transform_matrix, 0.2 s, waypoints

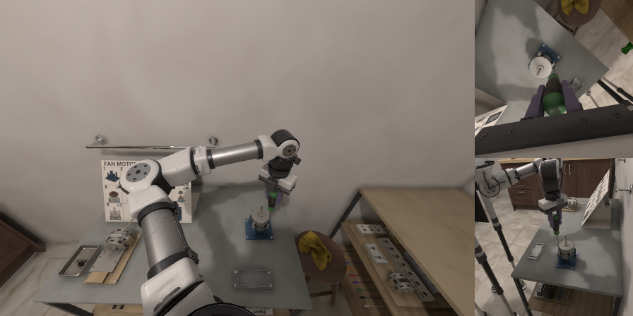R 592 -232 260, 0 0 -100, -81 -59 0, 29. Base. Camera 256 -21 707, 79 -19 -58, -23 -97 0
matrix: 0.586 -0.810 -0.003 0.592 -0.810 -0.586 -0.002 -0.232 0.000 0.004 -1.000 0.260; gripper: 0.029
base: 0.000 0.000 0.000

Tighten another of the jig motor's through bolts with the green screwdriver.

matrix: 0.797 -0.604 -0.001 0.590 -0.604 -0.797 0.002 -0.233 -0.002 -0.001 -1.000 0.280; gripper: 0.000
